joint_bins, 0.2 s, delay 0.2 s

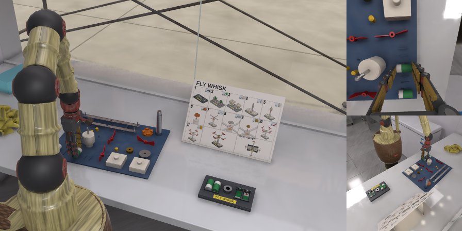R joints -28 22 36 95 -1 26 -68, 494 241 47, 1 0 -100, -99 -12 0, 48. Torso joints 261. Base. Camera -560 -587 1094, 78 29 -55, 37 -93 4

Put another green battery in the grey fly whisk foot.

143 116 127 137 129 132 113 76 128 128 128 128
